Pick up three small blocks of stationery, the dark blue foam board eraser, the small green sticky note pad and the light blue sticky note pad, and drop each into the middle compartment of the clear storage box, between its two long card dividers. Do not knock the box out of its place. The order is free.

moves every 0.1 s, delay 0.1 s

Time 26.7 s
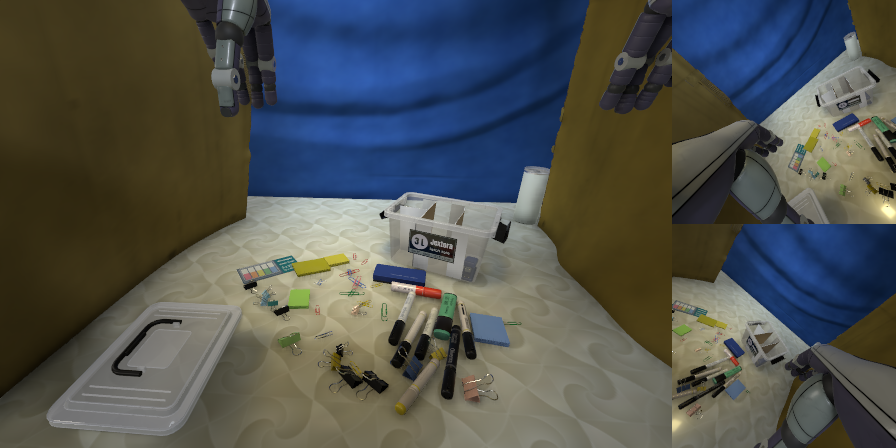C524 R570502321500600500508500600093t515490622i521603619m504605623r487605619l472601598e621498250 L480502337500600500492500400093t515510622i521397619m504395623r487394619l472398598e408490285

hold
Rm500499500
Ri498500500m500485501r500493502l500498501
Ri496500500m500461494r500464501l501481507
Ri495500500m501442477r501442485l504457503
Rm502449466r503439464l509440482
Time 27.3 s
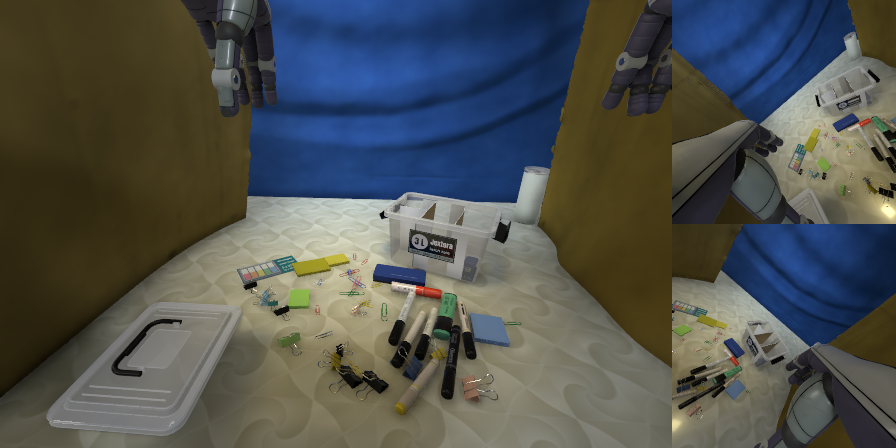C524 R570502321500600500508500600086t515490622i518603619m504578622r487583623l472591603e621498250 L480502337500600500492500400093t515510622i521397619m504395623r487394619l472398598e408490285

Rm502470470r504461462l509451468
Ri499500500r503484472l507474470
Rm501497493r501497489l503492483
Rr500499495
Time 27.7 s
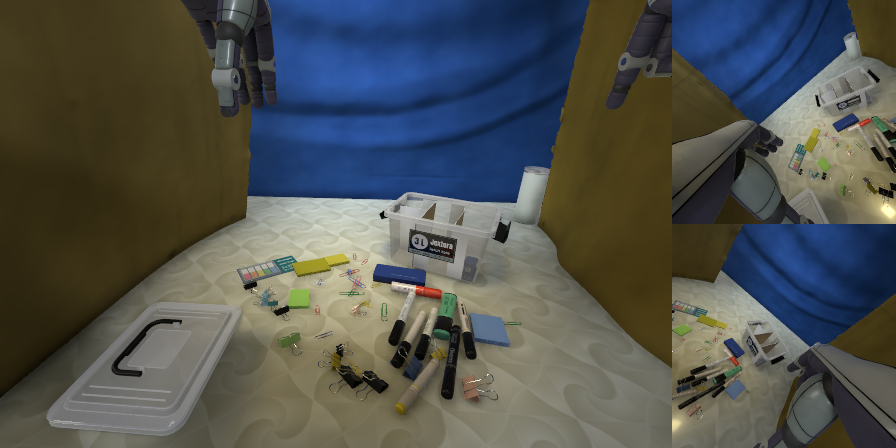C524 R570502321500600500508500600065t515490622i516603619m506537588r491532581l481533573e621498250 L480502337500600500492500400093t515510622i521397619m504395623r487394619l472398598e408490285

R497504504t500504500i500497501r500499497
R492512512501501500500t500508500i500494502r500499497
R486521520502503499500t500510500i500491503
R481527526502503499500t500511500i499490503 L500499499
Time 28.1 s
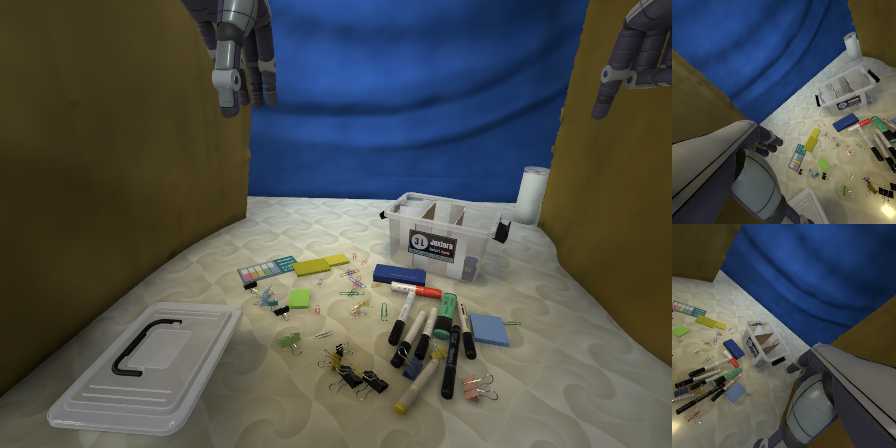C524 R568506325500600501509499600057t515496622i516599620m506537587r491532579l482532571e620499252 L480502337500600500492500400093t515510622i521397619m504395623r487394619l472398598e408490285

R478531530503503500500t500511500i499489502
R478533533503504500500t500504500i500497501l501500500
R478534534503504499500t501513500i501488502m500498497r500499496l501500497e485501524
R477534534503504499500t500499500i500499500m500499500r500500499l501500500
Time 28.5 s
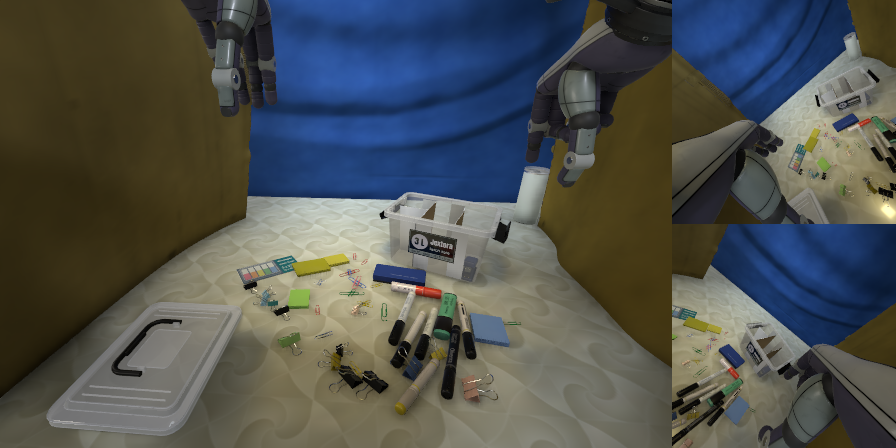C524 R557522341502600505515495599040t515507622i515588622m507536586r491532578l482532570e614500263 L480502337500600500492500400093t515510622i521397619m504395623r487394619l472398598e408490285

R476534533503504500500t500501500i500498500m500500501
R477534534504504500500t500499500i500497500m500501501 L500500500
R477534534504504500500t500512499i500485500m500499497r500499497l501500498
R477534533503504500500t499500500i500501500m499500500r500499500l500501501e476508527
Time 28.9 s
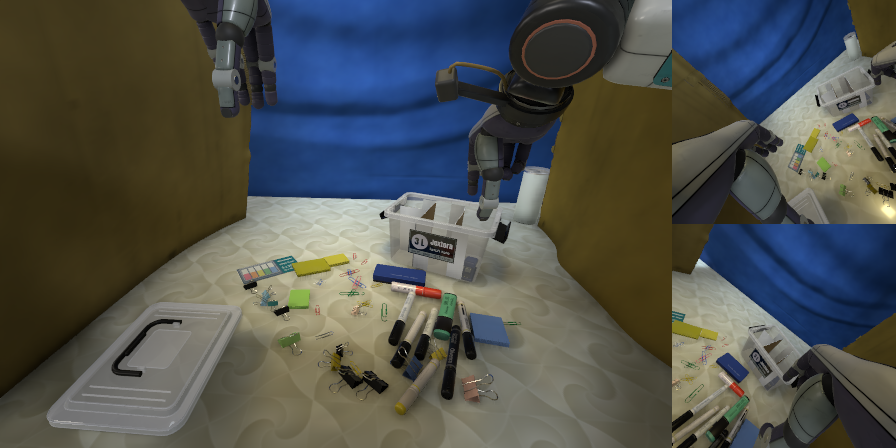C524 R548535355503600509520491597035t515509622i516583623m507536586r491532578l482532570e607502273 L480502337500600500492500400093t515510622i521397619m504395623r487394619l472398598e408490285

R477534533503503499500t500498500m500500501
R477533534504503499500m500501502r500500501
R477534534504504500500
R477534534503504500500t500499500
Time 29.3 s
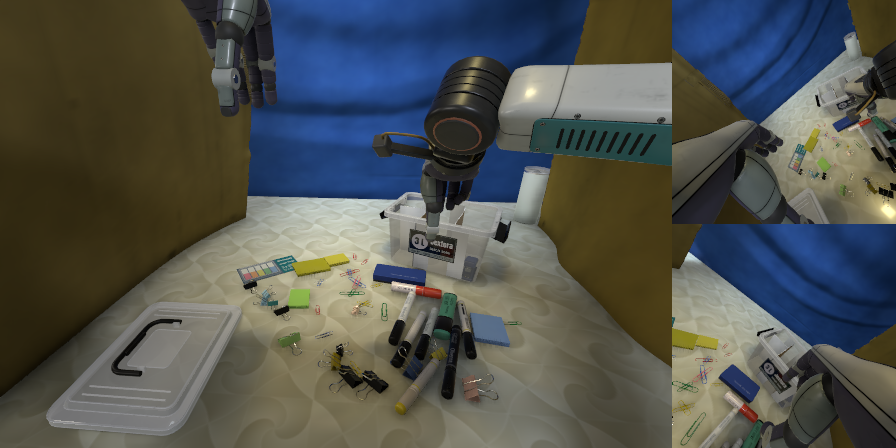C524 R537553372504599513526486596036t515510622i516586623m506536587r491531579l482532570e593509288 L480502337500600500492500400093t515510622i521397619m504395623r487394619l472398598e408490285

R478534534503504499500e466516523
R480535533504505499500e464518522
R484537530504504500500e468522519
R490538527503502500500e475524514
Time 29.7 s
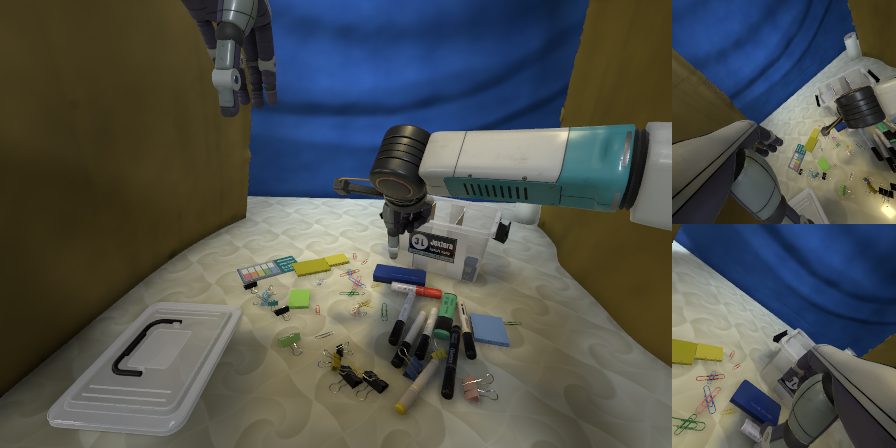C524 R529567385506599516532483593037t515509622i516586623m506536587r491531579l482532571e581515296 L480502337500600500492500400093t515510622i521397619m504395623r487394619l472398598e408490285

R497532521e482521510
R501524513501501500500
R502515508
R501507504
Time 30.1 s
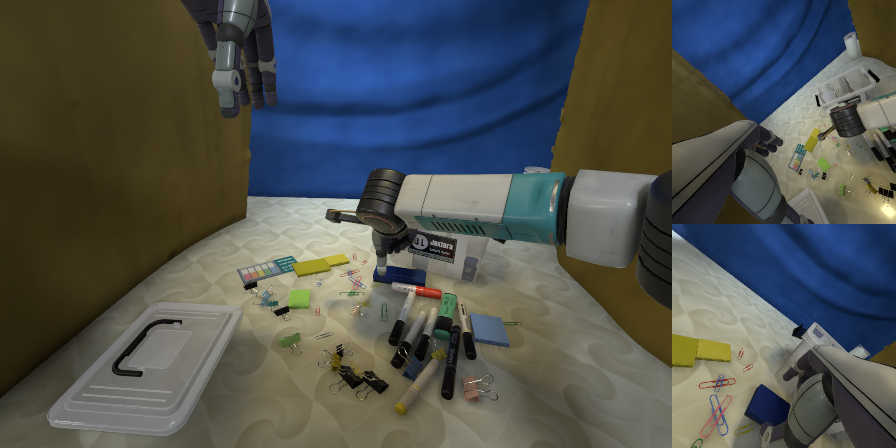C524 R527580393506598517533481593037t515509622i516586623m506536587r491531579l482532571e572524300 L480502337500600500492500400093t515510622i521397619m504395623r487394619l472398598e408490285

R501502501
hold
hold
hold
hold
